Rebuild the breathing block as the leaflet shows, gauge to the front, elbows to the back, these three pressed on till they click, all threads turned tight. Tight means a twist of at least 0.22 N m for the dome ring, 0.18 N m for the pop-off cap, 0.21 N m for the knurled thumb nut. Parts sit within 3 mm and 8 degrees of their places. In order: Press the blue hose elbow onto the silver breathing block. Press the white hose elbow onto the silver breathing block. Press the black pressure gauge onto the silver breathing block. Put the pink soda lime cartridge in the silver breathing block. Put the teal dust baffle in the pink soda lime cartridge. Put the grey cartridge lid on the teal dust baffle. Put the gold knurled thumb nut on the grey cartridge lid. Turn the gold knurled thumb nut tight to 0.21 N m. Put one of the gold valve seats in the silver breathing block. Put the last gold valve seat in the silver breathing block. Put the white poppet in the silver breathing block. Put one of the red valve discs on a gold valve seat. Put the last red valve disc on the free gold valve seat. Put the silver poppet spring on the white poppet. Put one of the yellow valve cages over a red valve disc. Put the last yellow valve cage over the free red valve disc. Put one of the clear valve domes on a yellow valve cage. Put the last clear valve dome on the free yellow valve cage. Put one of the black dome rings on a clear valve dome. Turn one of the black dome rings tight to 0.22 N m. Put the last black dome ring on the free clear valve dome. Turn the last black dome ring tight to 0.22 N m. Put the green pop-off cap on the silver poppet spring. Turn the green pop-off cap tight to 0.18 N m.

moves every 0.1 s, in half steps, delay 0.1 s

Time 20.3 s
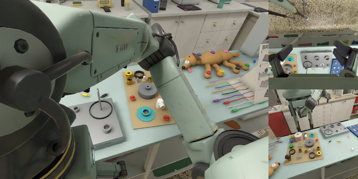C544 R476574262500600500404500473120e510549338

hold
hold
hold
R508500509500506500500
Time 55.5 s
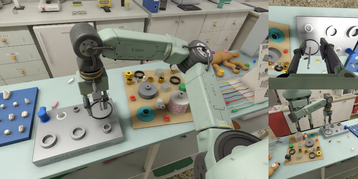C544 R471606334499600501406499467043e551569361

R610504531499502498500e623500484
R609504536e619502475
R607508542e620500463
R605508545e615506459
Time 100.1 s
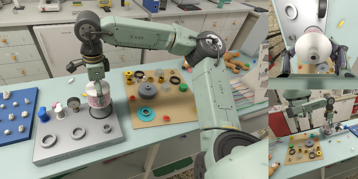C544 R467606350500600500468500595089e556561357

R502550499
R502530499
R502512499
hold
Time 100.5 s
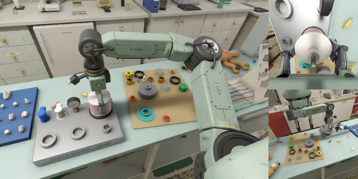C544 R467617350500600500468500595089e557565359

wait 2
R500498500
R500502500
R500506500
R500506500
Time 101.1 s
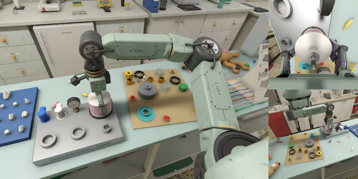C544 R467618350500600500468500595089e557566359

R500506500
R502506499
hold
R500498500
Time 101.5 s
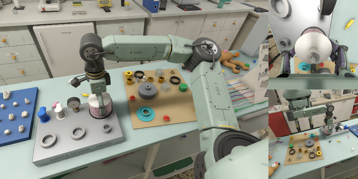C544 R467620350500600500468500595089e557566360

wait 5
R500500500500500500510
hold
hold
hold
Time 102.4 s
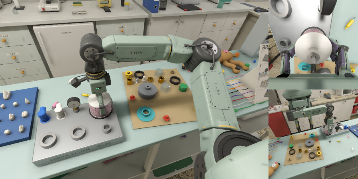C544 R467619350500600500468500595093e557566360

hold
hold
R500486500
R500470500
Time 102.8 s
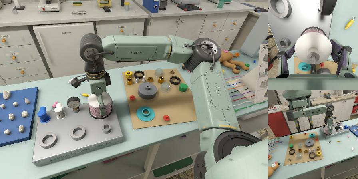C544 R467619350500600500468500595099e557566360

R500442500
R500418500
R500400500
R502396499
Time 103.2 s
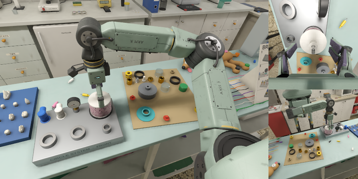C544 R467606350500600500469500595099e556562358

R510404501
R524422502
R544452504
R562486503500500500460
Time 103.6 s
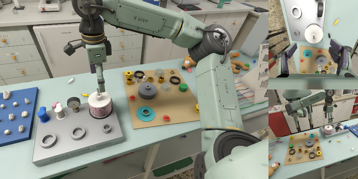C544 R470587350500600500468500595099e556553353

R579522505500500500460
R588546504499500498460
R588562504499500498460
R584570505499500498464
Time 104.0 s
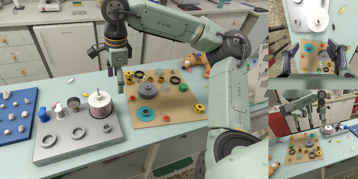C544 R487592351500600500468500595084e571556353

R579576505
R576580504
R574584503
R569584504500500500500
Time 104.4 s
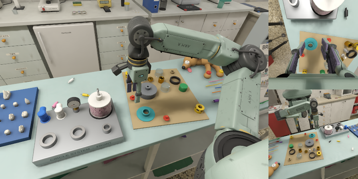C544 R503608352500600500468500595052e590567352

R562584503
R548576502
R532560502
R517538502
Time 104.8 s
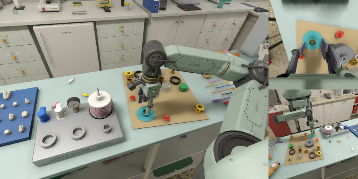C544 R515625353500600500468500595052e604578348

R507518500
R502506499
hold
hold
hold
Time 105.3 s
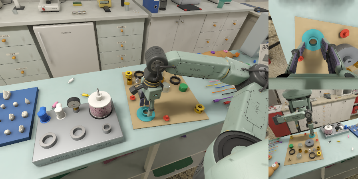C544 R517629353500600500468500595052e606581347

R500510500
R499520498
R499526498
R499522498
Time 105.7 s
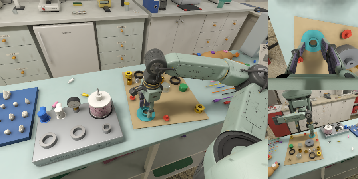C544 R517632353500600500468500595052e606582347

R500514500
hold
R500500500
R500500500500500500484
hold
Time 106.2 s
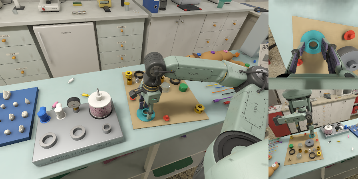C544 R517634353500600500468500595052e606584347

hold
hold
hold
R500500500500500500497
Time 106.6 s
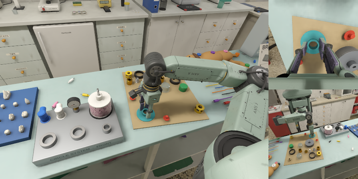C544 R517634353500600500468500595037e606584347

hold
hold
R500488500
R495472499
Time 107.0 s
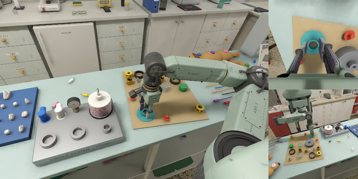C544 R517634353500600500468500595037e606584347

R480450498
R465434500
R449422500
R439418498
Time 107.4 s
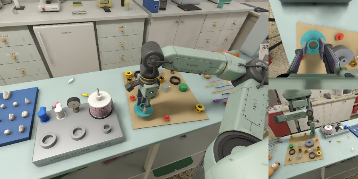C544 R512623352500600500468500595037e602578349

R431418496
R431420496
R429426497
R425426498
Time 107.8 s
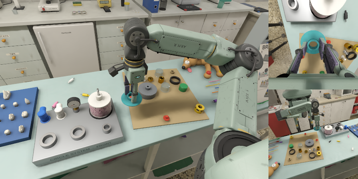C544 R497605352500600500468500595037e587567353

R421430495
R418432494
R419444496
R420458498
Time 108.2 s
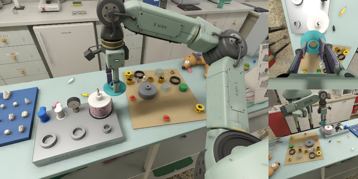C544 R480591351500600500468500595037e569557354

R433484497
R450510497
R474540499
R489560502
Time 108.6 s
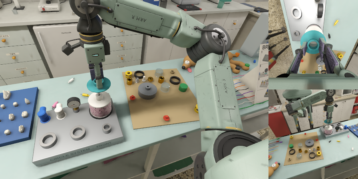C544 R467589350500600500468500595037e555553353

R498556501
R500538500
R500518500
hold
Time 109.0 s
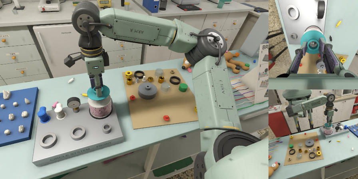C544 R467599350500600500468500595037e555558356

hold
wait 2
R500502500
R499506498
R499510498
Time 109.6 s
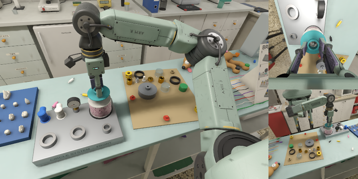C544 R467599350500600500468500595037e555558356

R500510500
R500512500
R500512500
R500512500
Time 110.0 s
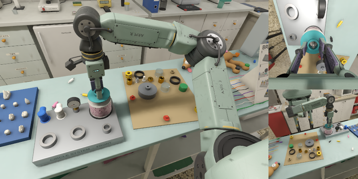C544 R467602350500600500468500595037e555559356

R500510500
R500510500
R500510500
R500512500
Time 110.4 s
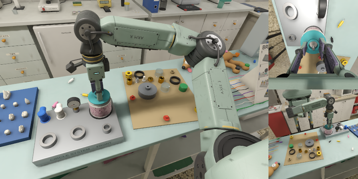C544 R467604350500600500468500595037e555560357

R500512500
R500512500
R500512500
R500508500
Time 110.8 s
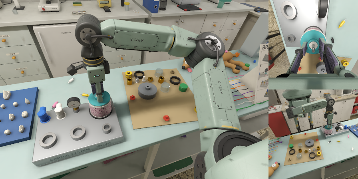C544 R467607350500600500468500595037e556561357

R500504500
hold
hold
R500502500500500500510
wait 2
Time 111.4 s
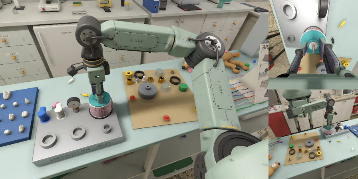C544 R467607350500600500468500595038e556561357

hold
hold
hold
R500486500
R500470500
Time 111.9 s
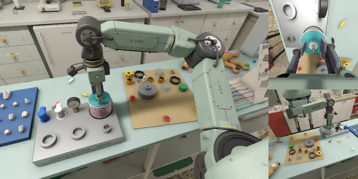C544 R467607350500600500468500595047e556561357

R500446500
R501428502
R509434504
R520456511
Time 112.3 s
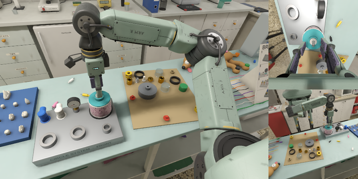C544 R467597350500600500468500595047e555557355

R543480530
R567500547500500500495
R583518558
R588530560
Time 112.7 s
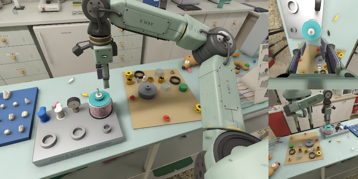C544 R475591356499600500468500595047e563556355

R589538562
R585542559
R585546559501500497500
R587550558
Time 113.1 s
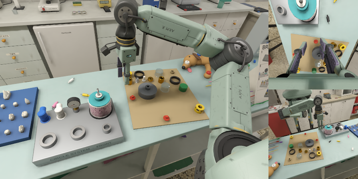C544 R494599368499600500468500595042e580564354

R581552555
R579558556e565520476
R571562551e557510474
R564562542
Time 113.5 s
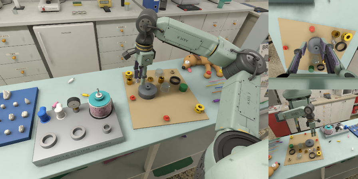C544 R511610381500600500468500595042e594571351

R541550527
R520536514
R505518504
hold
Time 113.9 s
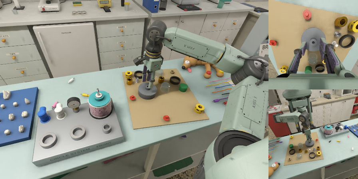C544 R521621387500600500468500595042e601575349

R500500500
hold
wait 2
R500510500
R500520500
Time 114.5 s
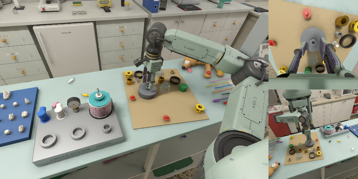C544 R521622387500600500468500595042e601576349

R502528499
R500526500
R500516500
hold
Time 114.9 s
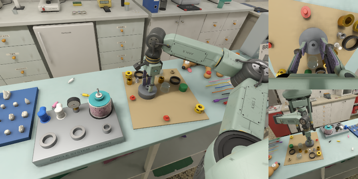C544 R521627387500600500468500595042e602578349

hold
R500500500500500500481
hold
hold
hold
